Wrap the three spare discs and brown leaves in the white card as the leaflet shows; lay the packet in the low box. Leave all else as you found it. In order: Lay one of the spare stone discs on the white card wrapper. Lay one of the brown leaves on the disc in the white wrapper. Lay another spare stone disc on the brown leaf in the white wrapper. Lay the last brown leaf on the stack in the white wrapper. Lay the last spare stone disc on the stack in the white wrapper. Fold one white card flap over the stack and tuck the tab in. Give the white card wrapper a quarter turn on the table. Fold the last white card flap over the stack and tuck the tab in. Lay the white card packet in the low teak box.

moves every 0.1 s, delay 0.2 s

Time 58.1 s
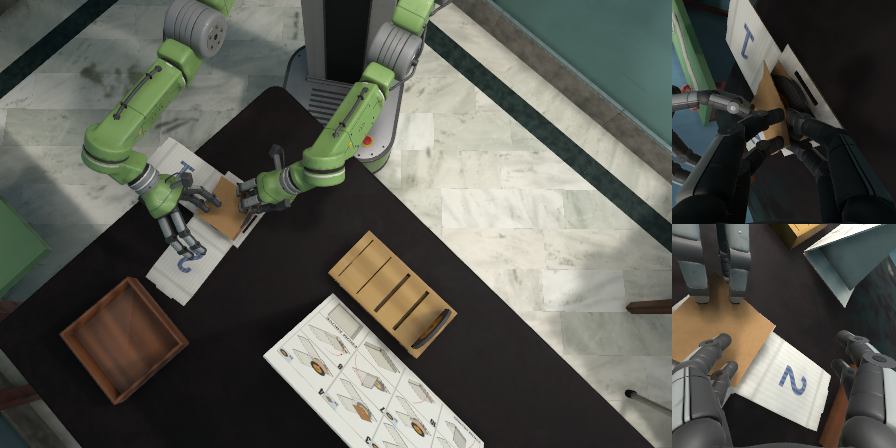C579 R430756296553571453490450414117t519433646i518566647m482566646r482434647e433719394 L452764312430570490570571509000t519506646i518494646m482494646r482507646e535731384

Lt500500499i500499500m500499500r500500499
Lt500501499i500499500m500499500r500501499
L500500501t500501499i500498500m500498500r500501499
Rr500499499 Lt500501500i500497500m500497500r500501500
Lt500505500i500494500m500493500r500505500
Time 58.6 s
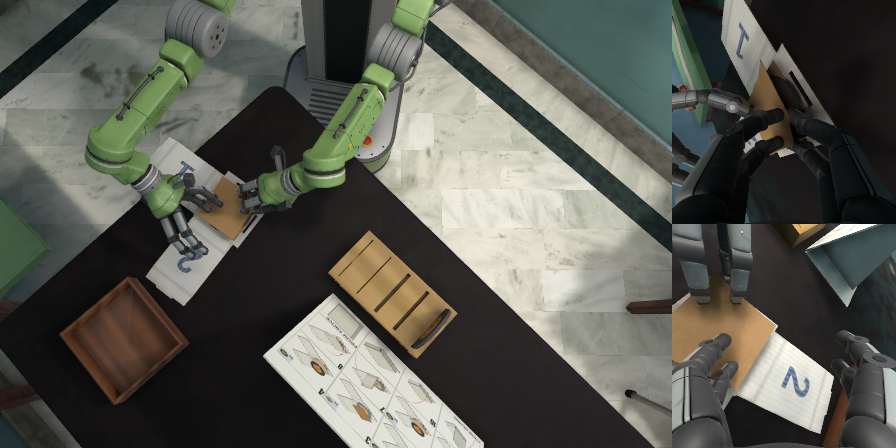C579 R430756296553571453490450414117t519433646i518566647m482566646r482434647e434719394 L452765312430571490570571509000t519509646i518492646m482493646r482510646e535731384

Lt500507500i500493500m500492500r500506500
Lt500505500i500495500m500495500r500504500
hold
Rr500498500 Li500499501
L501499501t500502501
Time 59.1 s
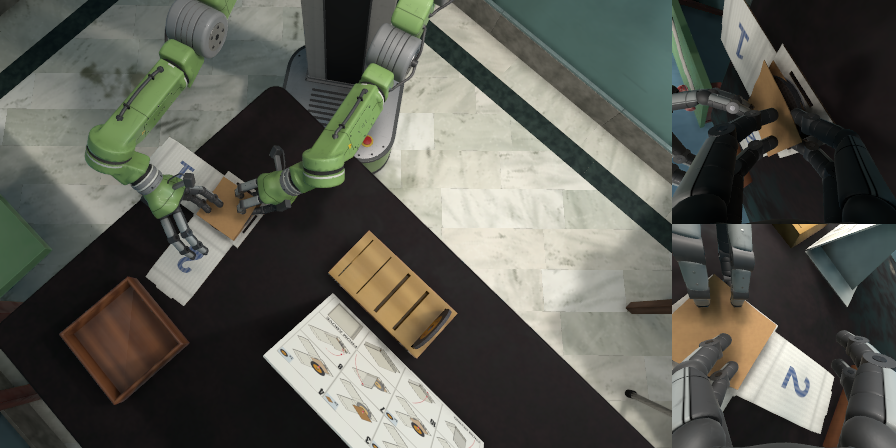C579 R430756296553571453490450414117t519434646i518566647m482566646r482435646e434719394 L452765312430571490570571509013t519514646i518485646m482485646r482515646e535731384

L501498501
L501497501t500502501
L502498501
L505499501
Rr500497500 L509499502t500499500
L518497503
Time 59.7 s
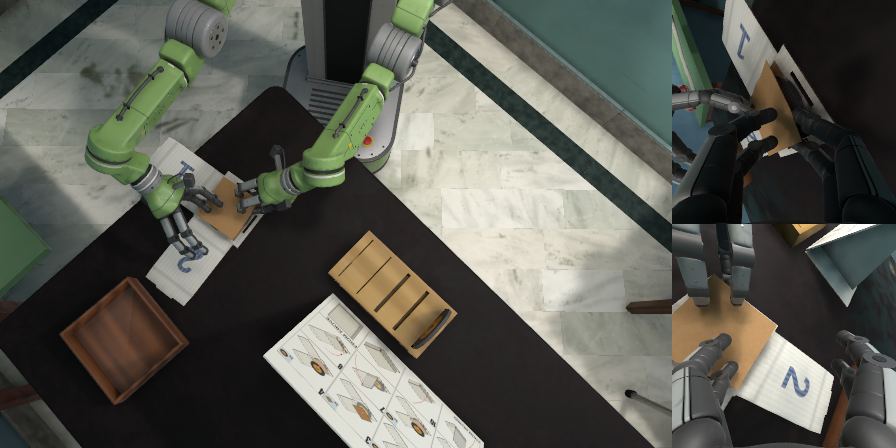C579 R430756296553571453490450414117t519434646i518566647m482566646r482435647e434719394 L453765312430571490570571509015t519516647i518485647m482485646r482515646e535731384

L526493505500499500500
L530485506502496501500
R501500501r500497499 L529478505504493502500
R501498501 L525470504507490504500
R500494501 L520464504509487505500e508496505
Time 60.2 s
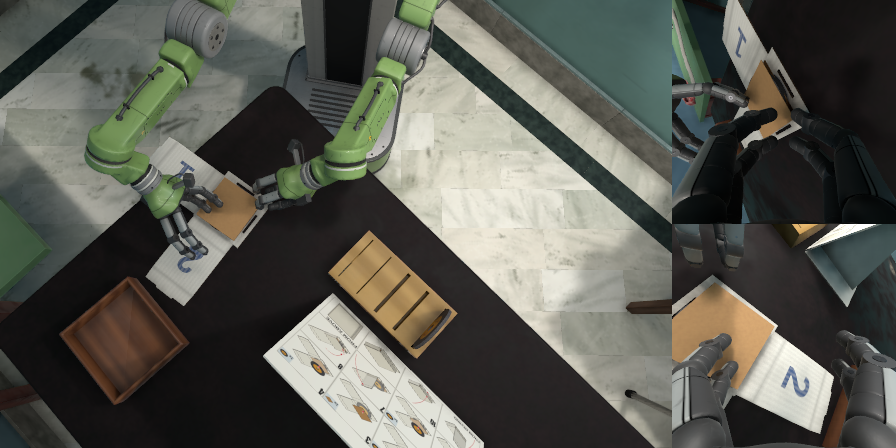C579 R430756296553571453490450414117t519434646i518566647m482566646r482434647e434719394 L466759314430570488568571515014t519515647i518485647m482485646r482515646e541732390

R496485500499500500500r500498499 L518462503509486505500e506495503
R492477501r500501500 L519463501510485505500t500503500i500498500m500497501r500503501
R491472508r500502500 L522471497510485505500t500504500i500497500m500496501r500504501
R491472517 L527480491510485505500m500496500r500504500
R495474528 L532488486510485505500i500498500
